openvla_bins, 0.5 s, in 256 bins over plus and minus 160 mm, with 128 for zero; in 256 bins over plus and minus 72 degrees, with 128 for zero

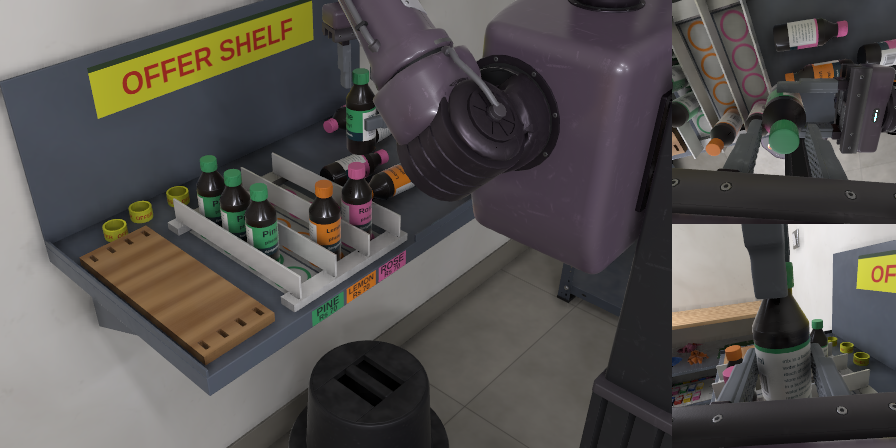R 44 -179 1272, -86 29 -41, -50 -47 73, 48. L 40 -239 1230, 2 83 55, 90 -25 34, 42. Base. Camera 743, -2 -83 -56

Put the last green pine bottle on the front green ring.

128 128 128 128 128 128 96 128 129 128 128 128 128 47 128 128 128
